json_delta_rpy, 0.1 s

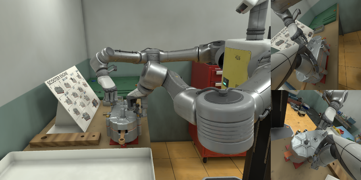R 684 -72 894, 0 -1 -100, -47 88 -1, 0, tips 18 39 122, 19 63 123, 7 47 75, -11 44 67. L 549 73 892, 0 2 -100, -64 77 1, 0, tips 18 -39 121, 20 -62 122, 7 -47 76, -11 -43 67. Base. Camera 546 822 1243, 2 -96 -30, -100 -1 -4

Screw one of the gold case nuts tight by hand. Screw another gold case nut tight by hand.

{"right": {"position": {"x": 0.2, "y": -0.5, "z": 0.1}, "rotation": {"roll": 0.0, "pitch": 0.1, "yaw": -11.0}, "middle": {"middle_x": 0.0, "middle_y": 0.0, "middle_z": -1.0}, "ring": {"ring_x": 0.0, "ring_y": 0.5, "ring_z": -1.9}}, "left": {"position": {"x": 0.1, "y": 0.4, "z": 0.1}, "rotation": {"roll": 0.1, "pitch": 0.1, "yaw": -10.9}, "middle": {"middle_x": 0.0, "middle_y": 0.0, "middle_z": -1.9}}}
